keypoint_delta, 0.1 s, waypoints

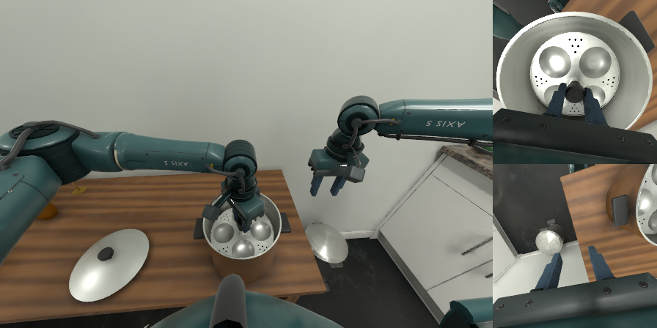R 208 328 302, -1 100 1, -100 -1 -3, 46. L -11 394 251, 0 100 0, -59 0 81, 30. Base. Camera 550, 0 62 79, 100 0 0

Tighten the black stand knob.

R499500500502499500502500500 L500499500493500509507500490 B500500500
